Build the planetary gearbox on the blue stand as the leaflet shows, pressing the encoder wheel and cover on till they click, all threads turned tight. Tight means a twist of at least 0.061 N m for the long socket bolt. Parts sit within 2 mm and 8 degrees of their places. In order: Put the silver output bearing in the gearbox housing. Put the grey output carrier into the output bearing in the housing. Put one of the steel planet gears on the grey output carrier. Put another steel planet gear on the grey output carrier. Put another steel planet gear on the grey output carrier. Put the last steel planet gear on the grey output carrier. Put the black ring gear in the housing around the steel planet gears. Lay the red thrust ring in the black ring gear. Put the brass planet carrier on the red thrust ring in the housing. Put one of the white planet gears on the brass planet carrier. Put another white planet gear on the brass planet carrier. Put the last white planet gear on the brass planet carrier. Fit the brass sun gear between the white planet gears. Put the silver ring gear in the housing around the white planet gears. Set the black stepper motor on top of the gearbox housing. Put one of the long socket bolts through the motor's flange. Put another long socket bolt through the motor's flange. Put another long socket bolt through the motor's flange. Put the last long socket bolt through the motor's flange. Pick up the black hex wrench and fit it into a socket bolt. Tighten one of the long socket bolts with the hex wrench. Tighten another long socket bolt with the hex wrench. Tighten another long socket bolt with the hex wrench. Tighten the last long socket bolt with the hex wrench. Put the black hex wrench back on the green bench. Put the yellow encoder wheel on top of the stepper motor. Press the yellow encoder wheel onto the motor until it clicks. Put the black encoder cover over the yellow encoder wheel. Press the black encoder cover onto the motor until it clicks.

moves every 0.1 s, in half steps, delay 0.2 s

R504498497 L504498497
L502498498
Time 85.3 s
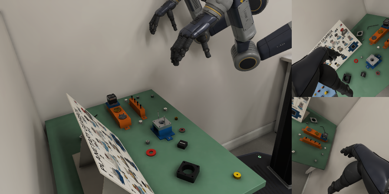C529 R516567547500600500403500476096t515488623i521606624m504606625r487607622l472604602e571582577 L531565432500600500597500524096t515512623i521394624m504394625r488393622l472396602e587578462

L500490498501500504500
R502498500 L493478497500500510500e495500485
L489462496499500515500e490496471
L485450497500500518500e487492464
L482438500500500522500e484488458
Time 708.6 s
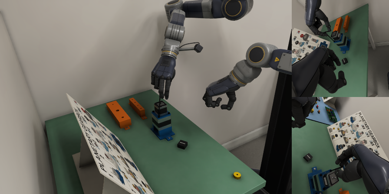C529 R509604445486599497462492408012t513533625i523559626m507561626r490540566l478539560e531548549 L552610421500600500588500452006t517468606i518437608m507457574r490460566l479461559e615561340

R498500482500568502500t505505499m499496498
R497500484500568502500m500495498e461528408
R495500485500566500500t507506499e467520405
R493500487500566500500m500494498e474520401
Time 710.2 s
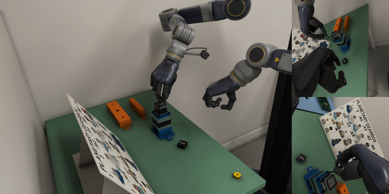C529 R508604439481598511449500414004t520538624i523559626m506556624r490540566l478539560e524553535 L552610421500600500588500452006t517468606i518437608m507457574r490460566l479461559e615561340

Rt497497501m500502501
Rm500502501
hold
R502498502t500498500i500502500m500503500 Lt500502500i499499499
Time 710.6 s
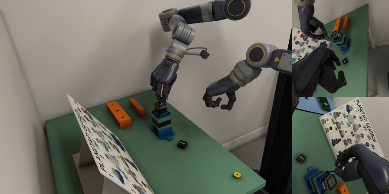C529 R508604440481598511449500414008t516536624i523559626m506558625r490540566l478539560e524553535 L552610421500600500588500452006t517468606i518437608m507457574r490460566l479461559e615561340

R502496502
R502490502 Li500499500
R502484500t500499500
R502478500
R504474499
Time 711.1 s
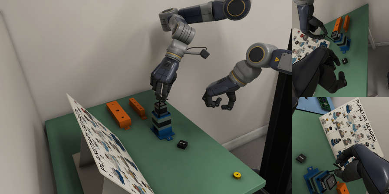C529 R508603440481598511449500414013t515533624i523561626m506561625r490540566l478539560e524553536 L552610421500600500588500452009t517470606i518436607m507457574r490460566l479461559e615561340

R504472501
R503470504
R502470508500498500500
R496474531500488498500e519482537 L491498508493500505500
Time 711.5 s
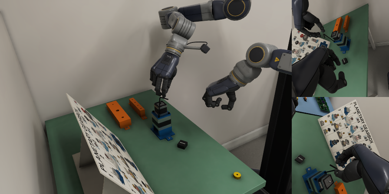C529 R508598440481598511449499414013t515533624i523561626m506561625r490540566l478539560e523550535 L552610421500600500588500452009t517470606i518436608m507457574r490460566l479461559e615561340

R493482558501476494500e540484570 L479498518482500514500
R493488577500470492500e555490583 L465498531472500522500
R490494585498468492500e564500579 L452498538463502528500
R490494585498466490500 L445496541457502531500
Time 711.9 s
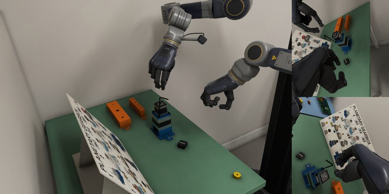C529 R507593446482598510457501410013t515533624i523561626m506561625r490540566l478539560e527546544 L550610422496600494588501452009t517470606i518436608m507457574r490460566l479461559e610561342

R490494584498466490500 L445496541458502533500
R492494581500466492500 L445498539458502535500e407488588
R492494581500466492500 L445500539458502535500e417486594
R493494581500466492500 L447500539458502533500e429490597
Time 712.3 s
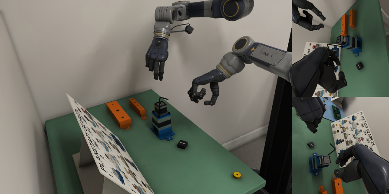C529 R505592464487599505480502402013t515532624i523561626m506561625r490540566l478539560e542548560 L537609429474590465586505450009t517470606i518436608m507457574r490460566l479461559e587562356

R492496583500466492500 L446502537458502533500e442492597
R492494583500464492500 L444502537458502535500
R493494581500464492500 L444502537458502535500
R492494575500468492500 L446502535458502533500
